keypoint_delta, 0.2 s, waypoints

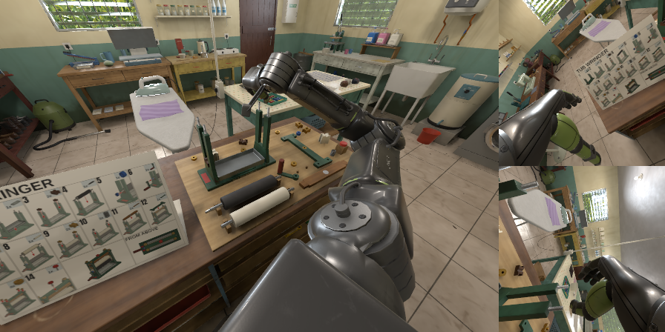R 35 205 592, 28 69 66, -71 -31 63, 44, tips 15 17 124, 21 76 126, 4 77 125, -13 77 121, -28 78 109. L -464 186 -93, -1 100 1, 53 1 -85, 96, tips 15 12 123, 21 -106 124, 4 -106 125, -13 -107 122, -28 -104 102. Base. Head -47 42. Camera 530, 0 67 74, 100 0 0

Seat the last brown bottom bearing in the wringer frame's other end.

R500500500503502498497499503t500500500m500500500r500500501l500500500 L500500500 B500500512 E501500
